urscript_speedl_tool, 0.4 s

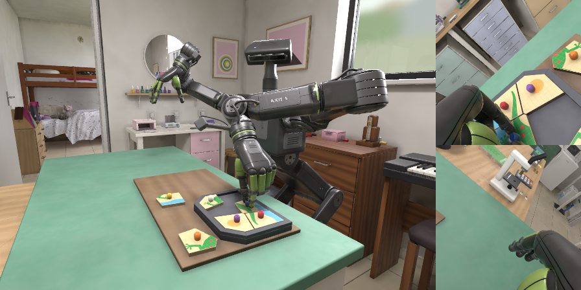R -198 30 1009, 0 100 0, -85 0 -52, 96, tips 15 -12 123, 21 106 124, 4 106 125, -13 107 122, -28 104 102. L 73 239 529, 0 100 -1, -38 1 93, 1, tips 15 -35 125, 16 -58 126, 7 -44 67, -10 -41 60, -22 -41 54. Camera 1083, 0 20 98, 100 -1 0

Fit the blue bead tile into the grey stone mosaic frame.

speedl(in_tool([0.000, 0.000, 0.000, 0.00, 0.00, 0.00]), a=5) # right
rq_move(0) # right
set_thumb([0.000, 0.000, 0.000]) # right
set_index([0.000, 0.000, 0.000]) # right
set_middle([0.000, 0.000, 0.000]) # right
set_ring([0.000, 0.000, 0.000]) # right
set_little([0.000, 0.000, 0.000]) # right
speedl(in_tool([-0.002, -0.003, 0.001, 0.00, 0.00, 0.00]), a=5) # left
rq_move(246) # left
set_thumb([0.000, 0.025, 0.005]) # left
set_index([-0.004, -0.023, 0.005]) # left
set_middle([0.000, 0.000, 0.000]) # left
set_ring([0.000, 0.000, 0.000]) # left
set_little([0.000, 0.000, 0.000]) # left
